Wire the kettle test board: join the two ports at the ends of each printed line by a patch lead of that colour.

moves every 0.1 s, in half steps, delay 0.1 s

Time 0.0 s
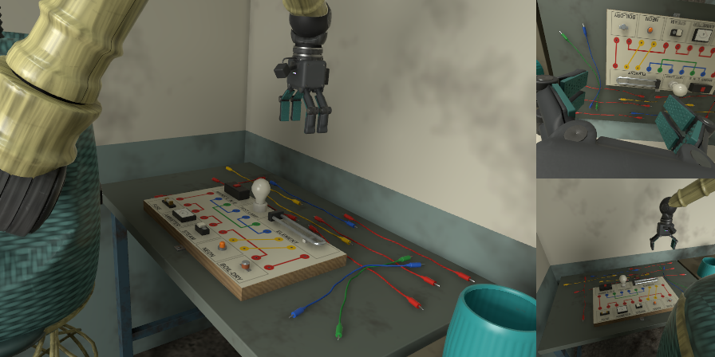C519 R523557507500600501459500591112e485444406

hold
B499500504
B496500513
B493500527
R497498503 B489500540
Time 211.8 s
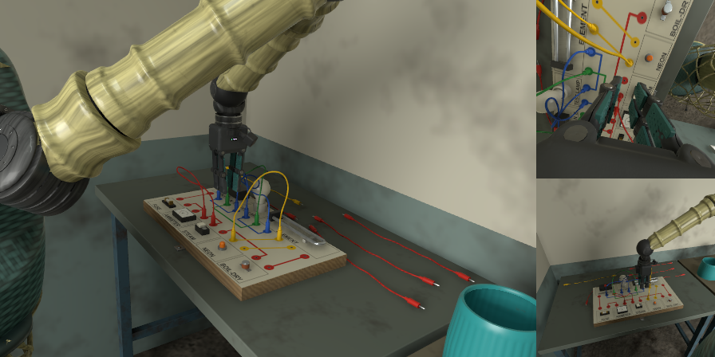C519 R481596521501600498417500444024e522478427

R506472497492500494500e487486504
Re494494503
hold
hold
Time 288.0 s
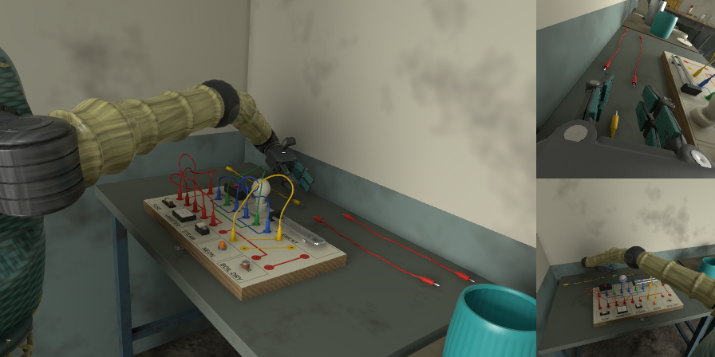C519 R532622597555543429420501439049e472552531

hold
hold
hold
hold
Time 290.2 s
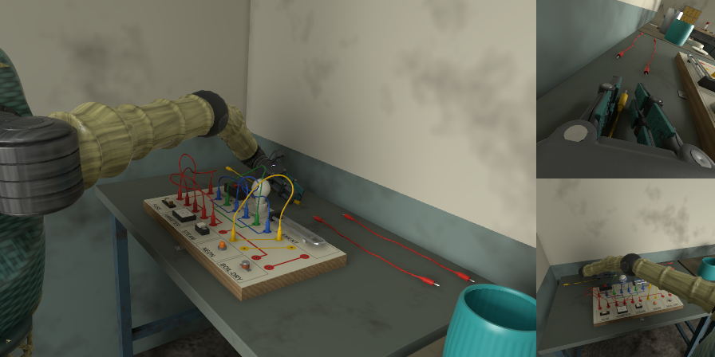C519 R529633602567538436431500427025e465558533

R499512499
hold
R500506500500500500490
R500506500500500500490
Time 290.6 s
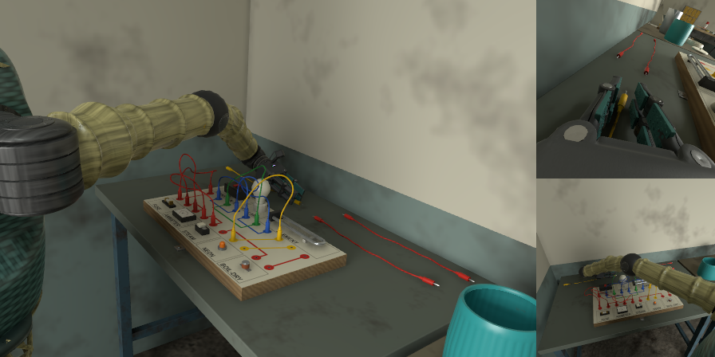C519 R529633602567538436431500427025e465559533

R500506500500500500478
hold
hold
hold
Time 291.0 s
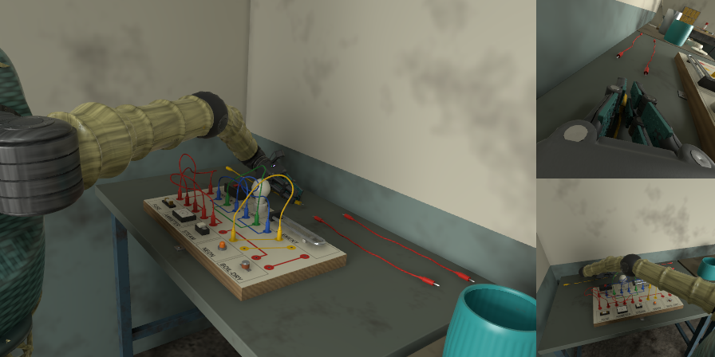C519 R529633602567537436431500428011e465559533

R500502500
R500482497
R502456493501500501500e519442491
R506428473504504502500
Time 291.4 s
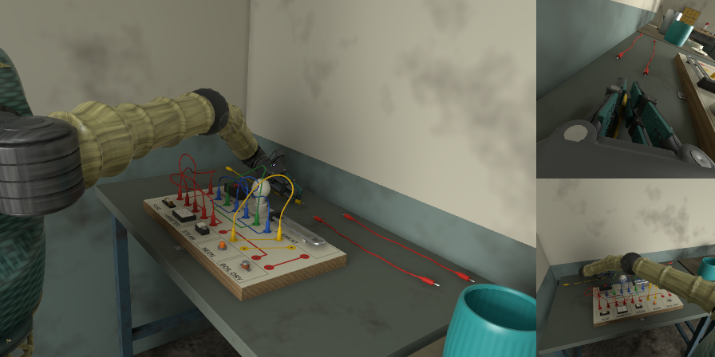C519 R529631602568537436431500427010e465557533

R507414451507508502500
R511410434507512502500
R511412423508514500500
R514414417508514500500e531370448
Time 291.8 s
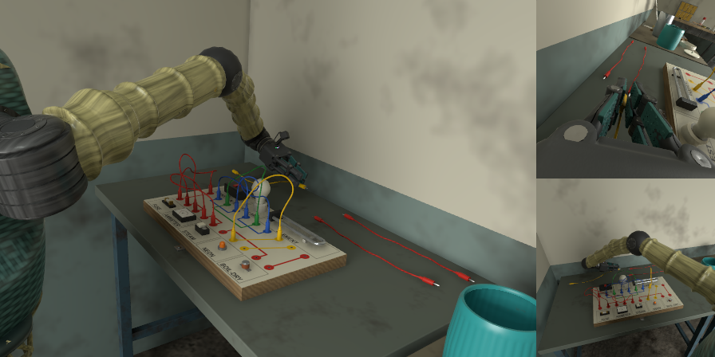C519 R531613591564541435428503431010e473532528

R515412414510516502500e521374446
R513412416510516502500e522386440
R513414416508516500500e528396432
R516416416508514500500e529404428
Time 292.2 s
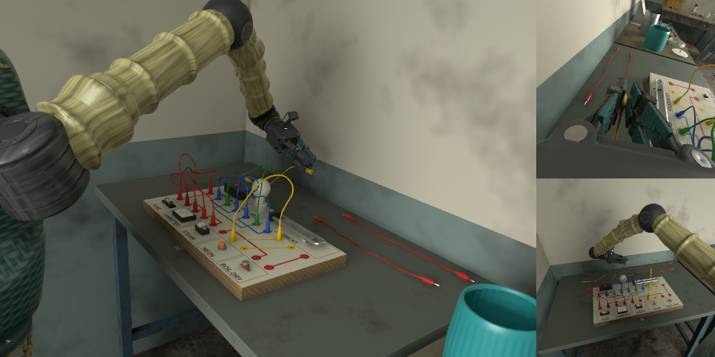C519 R533595573558546432421508439010e479505516

R519416413508514500500e528408424
R523420412510516499500e529416418
R529426410511518498500e529424415
R536434406511518498500e532432413
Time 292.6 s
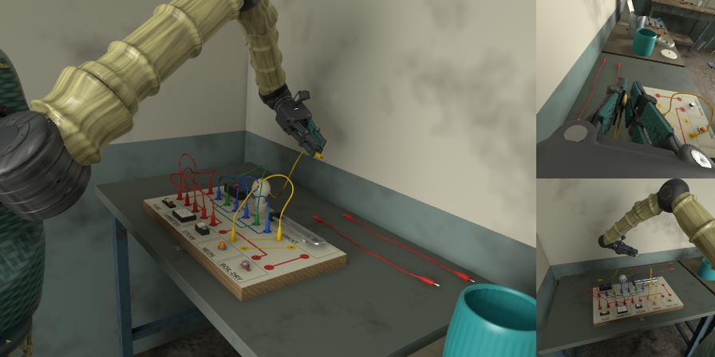C519 R538578554551551430416513448010e485485499

R542440403510518496500e532440410
R548448403512520495500e532448410
R554454401513520494500e532454410
R556460401513520494500e531460408
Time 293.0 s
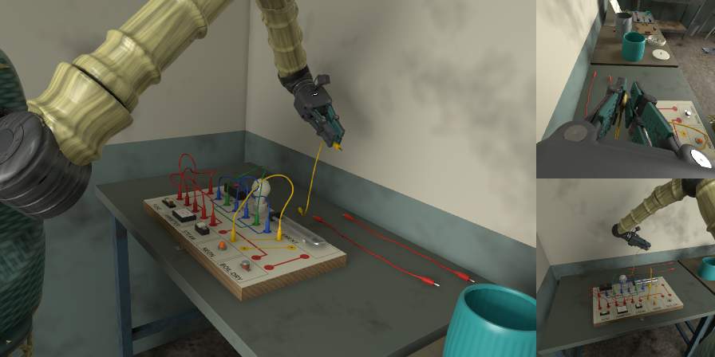C519 R547566533543556429410520461010e491472480

R555466408512518495500e529468415
R533480444507510496500e516482448
R511492482
R499498501
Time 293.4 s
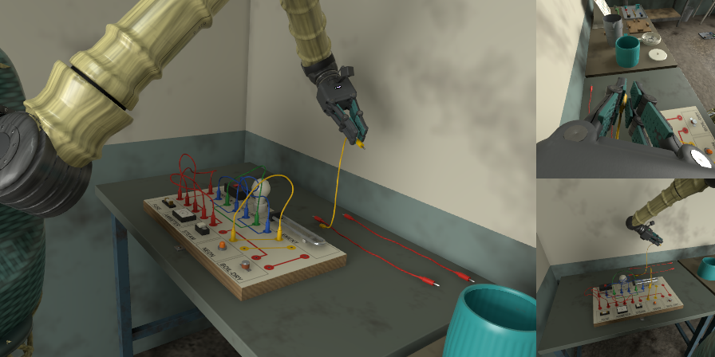C519 R556561517538560430407525472010e496465463

hold
hold
hold
hold
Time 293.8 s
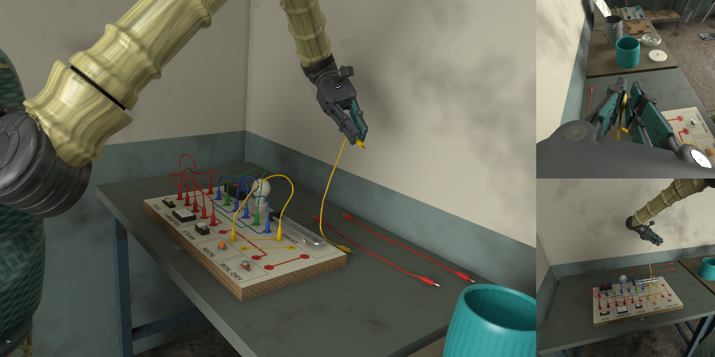C519 R556560518538559429408525471010e496465463

hold
hold
hold
hold
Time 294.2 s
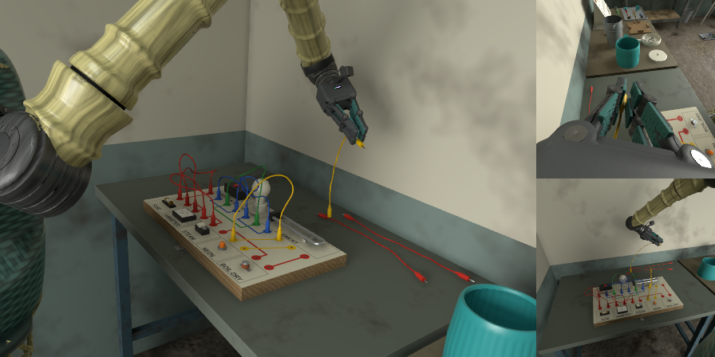C519 R556560518538559429408525471010e496465463

R522486459504508496500
R546472416510516493500e520478423
R551466392513518494500e524474401
R544470388512518492500e518476400
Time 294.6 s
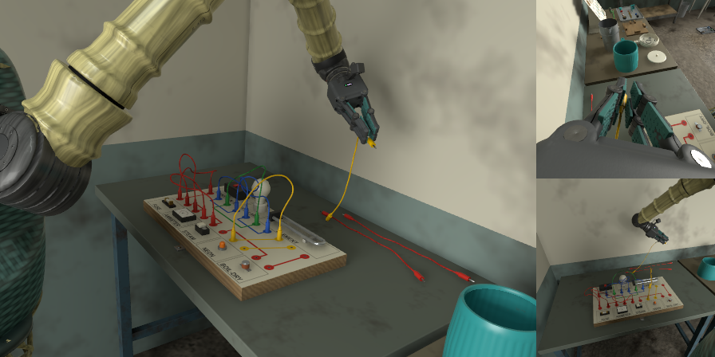C519 R562557506535562429407529479010e498462455

R534476391509516492500e511476404
R526480388506516492500e505478404
R518484382506516492500e500480404
R512490382507516493500e497482401
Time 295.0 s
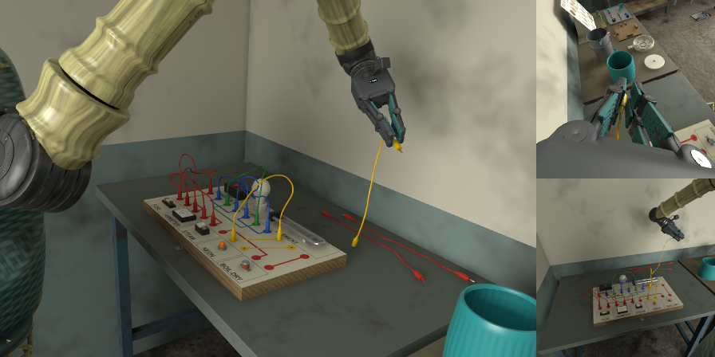C519 R569552482530565430407536493010e501457434

R502496383509516495500e493484399
R489504389512518495500e491488398
R463530417523528498500e483486421
R440556454534536502500e473480452
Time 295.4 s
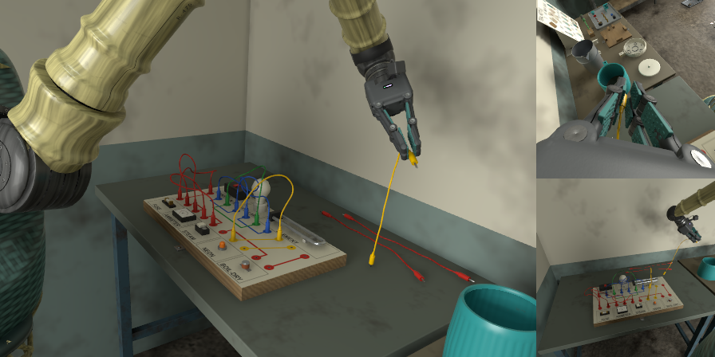C519 R569553458524570433408539508010e499454411

R427572506540536502500e481486476
R427572547541534501500e495498488
R428572567541532498500e506506492
R431572573541530495500e512510489
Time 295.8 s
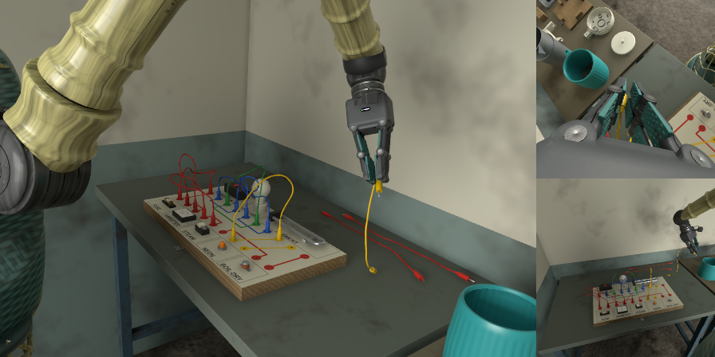C519 R554568461508587451415532542010e496451405

R429570574541532492500e512508492
R431570576542532490500e506504500
R431570576539532487500e498498515
R432570574539534484500
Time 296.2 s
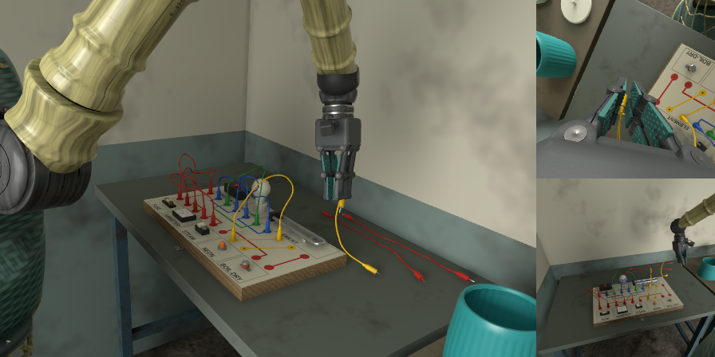C519 R540584476506597476430521568010e497452405

R434568573536534481500
R437564570535534479500
R446552559528528480500e436468617
R459538545521520484500e430476617
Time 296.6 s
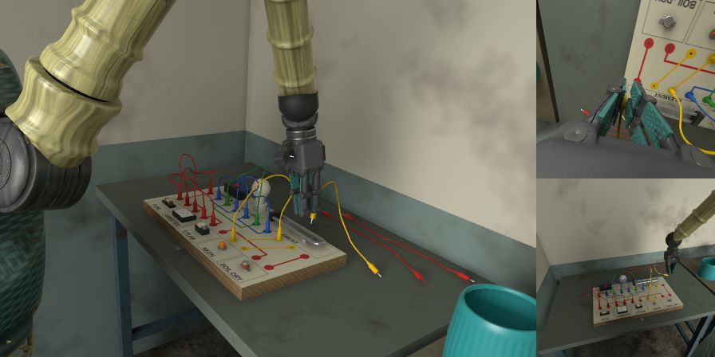C519 R526598491517598497452511587010e490448422

R467532535515518487500e420482623
R468532534515518487500
R471534534513516488500
R476534530511514488500
